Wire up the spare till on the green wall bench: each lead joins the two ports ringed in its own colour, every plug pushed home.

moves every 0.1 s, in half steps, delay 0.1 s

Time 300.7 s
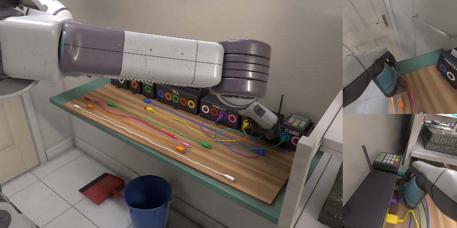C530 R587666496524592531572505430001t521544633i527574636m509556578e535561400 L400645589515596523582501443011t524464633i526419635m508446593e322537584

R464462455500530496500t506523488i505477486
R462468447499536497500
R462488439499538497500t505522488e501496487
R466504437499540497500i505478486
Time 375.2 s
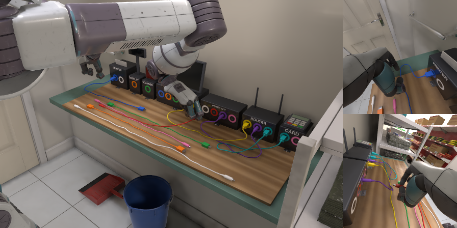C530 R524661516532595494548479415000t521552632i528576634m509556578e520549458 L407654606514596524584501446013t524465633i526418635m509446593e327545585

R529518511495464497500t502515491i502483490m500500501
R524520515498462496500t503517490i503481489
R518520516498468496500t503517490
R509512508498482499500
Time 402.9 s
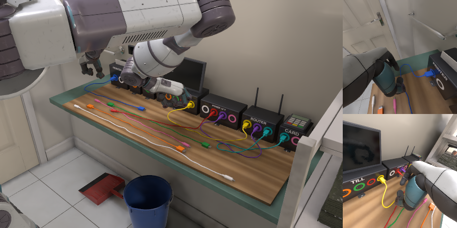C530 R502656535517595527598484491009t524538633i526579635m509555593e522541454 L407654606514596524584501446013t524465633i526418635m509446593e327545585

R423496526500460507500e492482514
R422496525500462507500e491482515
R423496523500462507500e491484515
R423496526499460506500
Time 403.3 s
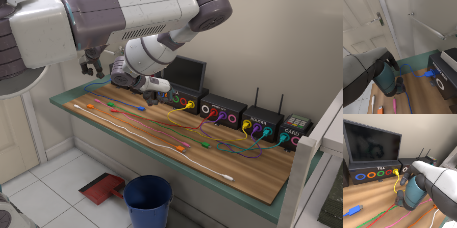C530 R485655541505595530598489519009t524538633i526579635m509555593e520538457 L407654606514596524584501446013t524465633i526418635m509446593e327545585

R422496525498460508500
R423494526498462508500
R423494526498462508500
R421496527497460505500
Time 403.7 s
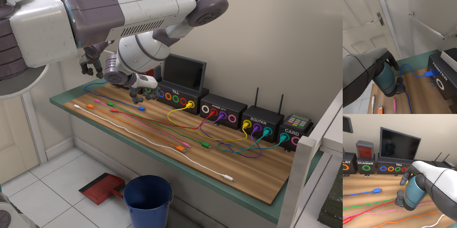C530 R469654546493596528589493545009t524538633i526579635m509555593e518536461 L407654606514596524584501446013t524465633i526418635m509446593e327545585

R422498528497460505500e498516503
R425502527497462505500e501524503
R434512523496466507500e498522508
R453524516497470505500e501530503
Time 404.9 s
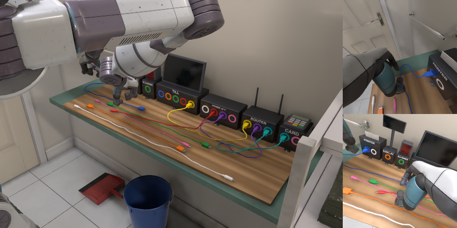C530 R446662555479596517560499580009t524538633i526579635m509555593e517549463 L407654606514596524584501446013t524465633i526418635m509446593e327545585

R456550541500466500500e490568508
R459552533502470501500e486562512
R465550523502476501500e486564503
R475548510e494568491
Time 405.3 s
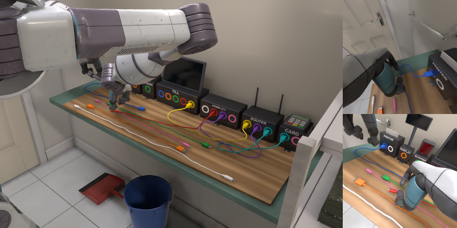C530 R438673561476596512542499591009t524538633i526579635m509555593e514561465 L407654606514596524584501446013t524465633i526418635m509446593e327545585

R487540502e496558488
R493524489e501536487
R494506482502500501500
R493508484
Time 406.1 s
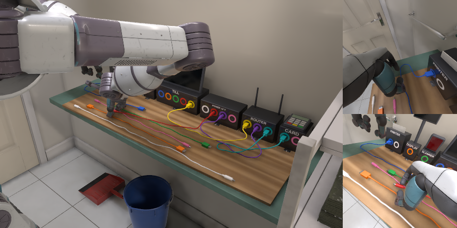C530 R435678559475596513540498592009t524538633i526580634m509555593e514570462 L407654606514596524584501446013t524465633i526418635m509446593e327545585

hold
R498510496i499500501
R498508496t500504500i499501501
Ri500501501
R499508497
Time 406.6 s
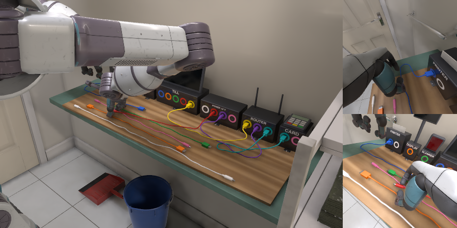C530 R435678559475596513540499592009t524539633i526581635m509555593e514570462 L407654606514596524584501446013t524465633i526418635m509446593e327546585

Rt500503500i500501501
hold
Rt500503500
hold
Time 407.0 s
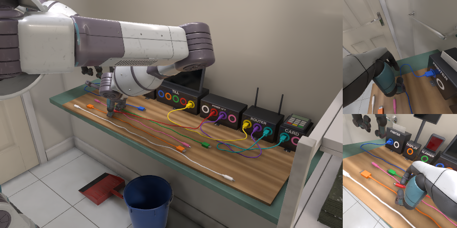C530 R435678559475596513540499592007t524541634i526582634m509555593e514570462 L407654606514596524584501446013t524465633i526418635m509446593e327545585

hold
R500510500t500503500
R500512500
hold
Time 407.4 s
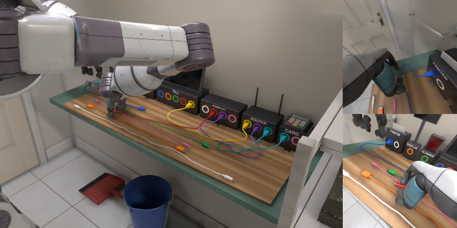C530 R435678559475596513540498592006t524542634i526582634m509555593e514570462 L407654606514596524584501446013t524465633i526418635m509446593e327545585

R500512500
hold
hold
Rt500503500
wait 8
Rt500500498i500498500
Rt501508495i501491497m500500497
Rt503517490i503483493m500499496
Rt503522487i504478489
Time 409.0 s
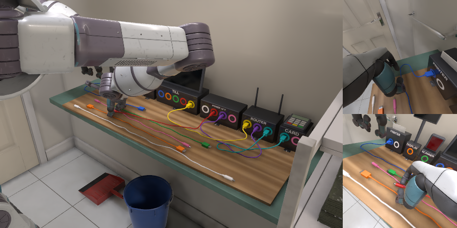C530 R435678560475596513540498592000t525547631i526580633m509555591e514570462 L407654606514596524584501446013t524465633i526418635m509446593e327545585

Rt503517490i504479490m500500496
Rt502517491m500500496
Rm500500496
Rt502518489i503479490m500500496
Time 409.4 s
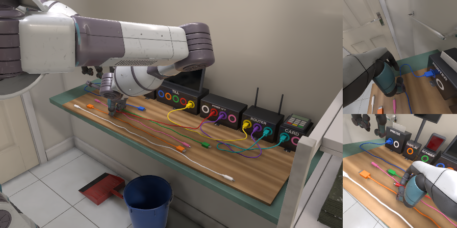C530 R436679560475596512540499592000t525552630i527577632m509554586e514570462 L407654606514596524584501446013t524465633i526418635m509446593e327545585

Ri503479490m500500496
R494498494t502517489i502479491m500500496
R492488498
R494476499t503517489i499480490m500501497
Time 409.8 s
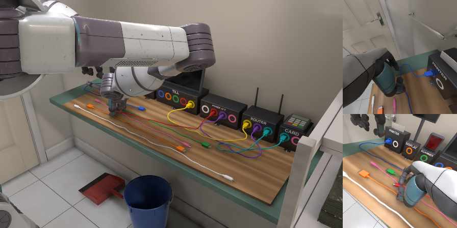C530 R436678559475596512541499591000t524551631i531576634m509554581e515570462 L407654606514596524584501446013t524465633i526418635m509446593e327545585

R500464500t504518489i500480489
R508458495
R510458492i504481490m500501499
R509470494
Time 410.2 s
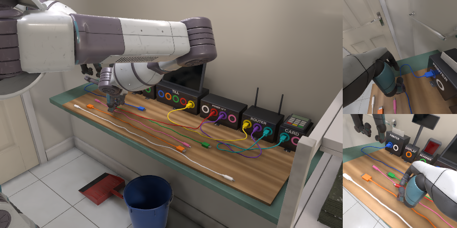C530 R436671558475596512540499591000t523550632i527575634m509555579e517564460 L407654606514596524584501446013t524465633i526418635m509446593e327545585

hold
hold
hold
hold
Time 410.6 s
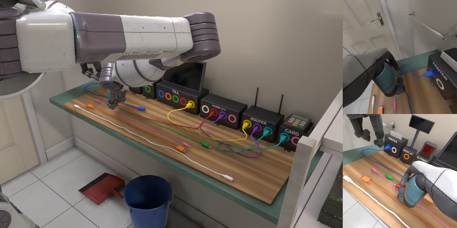C530 R437668558475596512540499592000t523550632i527575635m509556578e517562460 L407654606514596524584501446013t524465633i526418635m509446593e327545585

hold
R503498499
R515484495500506500500e506484494
R529468492501514498500
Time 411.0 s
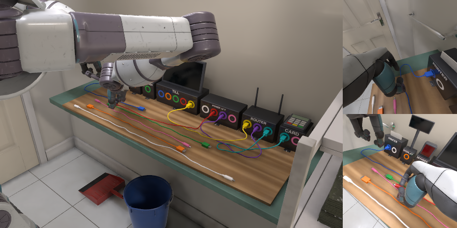C530 R438667558475596512541499591000t523550632i527575635m509556578e518561460 L407654606514596524584501446013t524465633i526418635m509446593e327545585

R537464490504524498500
R538472488504534498500
R537478485504538498500
R540484485503540495500
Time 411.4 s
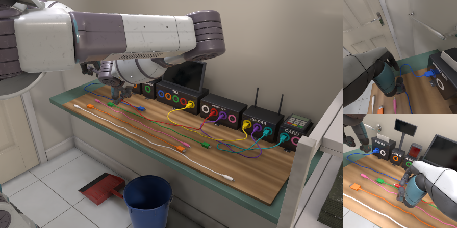C530 R446660555480596520560496580000t523550632i527575635m509556578e521561455 L407654606514596524584501446013t524465633i526418635m509446593e327545585

R542490486503540495500e499512497
R542496486503542495500
R542500486501542494500
R543504484501540494500
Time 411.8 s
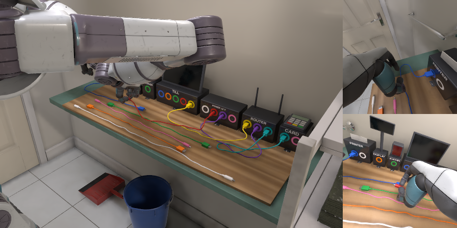C530 R455659552489596526580493560000t523550632i527575635m509556578e520564454 L407654606514596524584501446013t524465633i526418635m509446593e327545585

R542504486501540494500
R544504485501540494500
R542504486501542494500
R543502487501542494500
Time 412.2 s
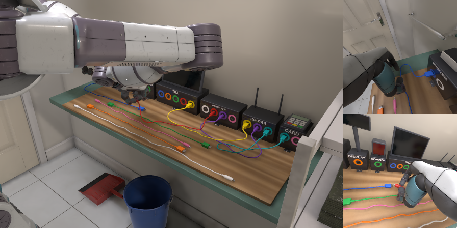C530 R464659549500596529593489535000t523550632i527575635m509556578e519569454 L407654606514596524584501446013t524465633i526418635m509446593e327545585

R541502487500540493500e486508522
R542504486500540493500e484480535
R542504488500540493500e481460547
R544502489497542493500e479466541
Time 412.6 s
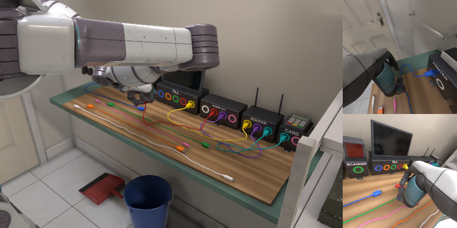C530 R473660547512595528599486508000t523550632i527575635m509556578e517566460 L407654606514596524584501446013t524465633i526418635m509446593e327545585

R543504487497542493500e481470540
R543502487497542493500e483482532
R545502488497540493500e483488527
R544502489497540493500e482486529
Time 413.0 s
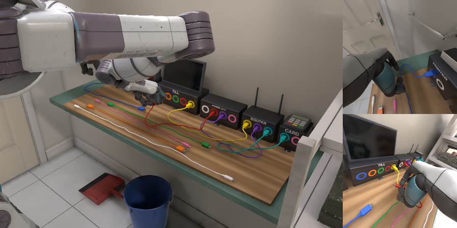C530 R483660543522595522596482480000t523550632i527575635m509556578e514563466 L407654606514596524584501446013t524465633i526418635m509446593e327545585

R545502492497540493500e483490525
R544506494496542495500e482492526
R544512497496542495500e478494529
R545514504496540495500e476502532
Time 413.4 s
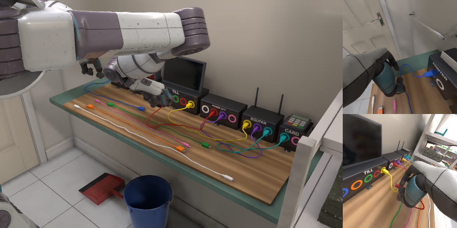C530 R492662541531594512586478453000t523550632i527575635m509556578e510561471 L407654606514596524584501446013t524465633i526418635m509446593e327545585

R537520516496540495500e466504540
R530526520495538497500e460512543
R516516517498524496500
R506506506
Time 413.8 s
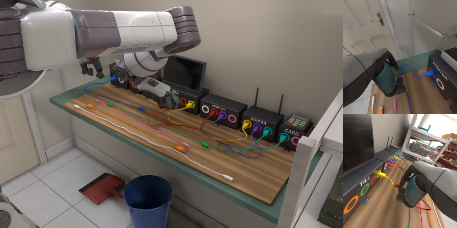C530 R499666544535594502571475435000t523550632i527575635m509556578e504562478 L407654607514596524584501446013t524465633i526418635m509446593e327545585

hold
hold
hold
hold
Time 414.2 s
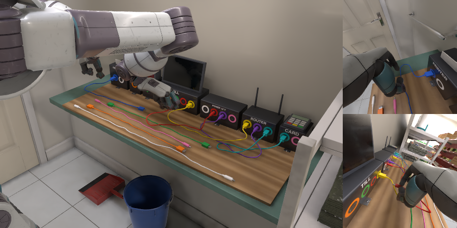C530 R499666544535594502571475434000t523550632i527575635m509556578e503563478 L407654606514596524584501446013t524465633i526418635m509446593e327545585

hold
R499500502
hold
R499500502
R499500502
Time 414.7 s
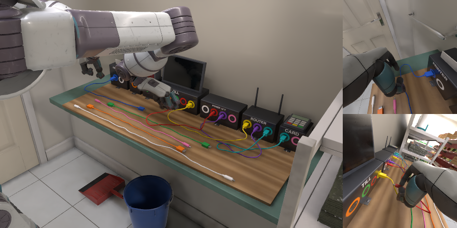C530 R498666544535594502571474434000t523550632i527575635m509556578e503563478 L407654606514596524584501446013t524465633i526418635m509446593e327545585

hold
hold
hold
R515504521504494498500
R528508543508488495500
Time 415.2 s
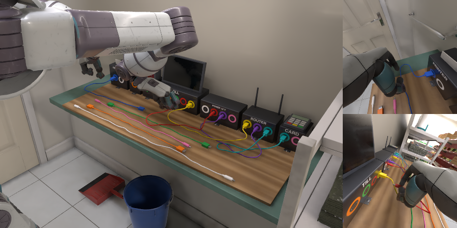C530 R498666545535594502571475435000t523550632i527575635m509556578e503563479 L407654606514596524584501446013t524465633i526418635m509446593e327545585

R534510551508484495500
R530510547508486495500
R522506532505490496500
R514502520
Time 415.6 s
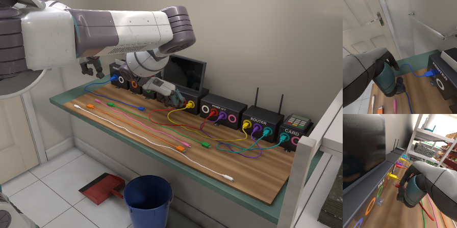C530 R505668555538592510576475440000t523550632i527575635m509556578e501563481 L407654606514596524584501446013t524465633i526418635m509446593e327545585

hold
R502500504
hold
hold
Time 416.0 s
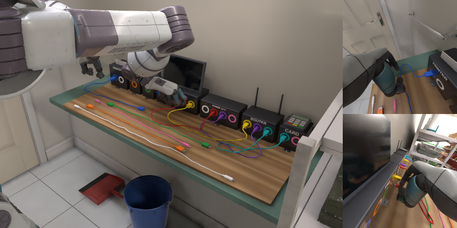C530 R506668556538592511577475441000t523550632i527575635m509556578e500563481 L407654606514596524584501446013t524465633i526418635m509446593e327545585

hold
hold
R501500498
hold
R501500498
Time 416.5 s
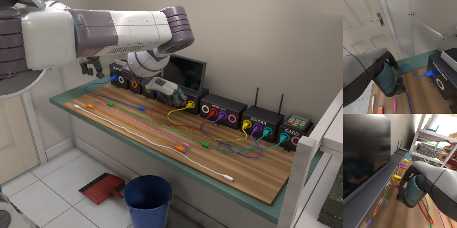C530 R506668556538592511577475441000t523550632i527575635m509556578e500563481 L407654606514596524584501446013t524465633i526418635m509446593e327545585

hold
Rt504518489
hold
R501498503500502500500
R503498507500506500500
R504500509500506500500
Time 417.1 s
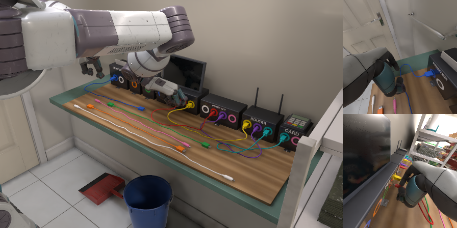C530 R507668556538592510576475440000t523550632i527575635m509556578e500563482 L407654606514596524584501446013t524465633i526418635m509446593e327545585

R505502508
R506500509
R506500509
R506500509
